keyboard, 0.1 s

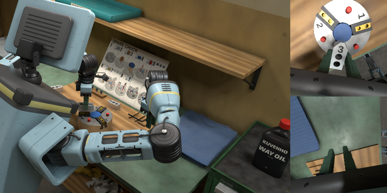R 108 731 1040, 1 100 -1, -68 0 -73, 22. L -185 765 1194, 0 100 -1, 12 -1 -99, 31. Base. Camera 893, 6 50 86, 99 -11 0

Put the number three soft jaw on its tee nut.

L> f5 s1 x31
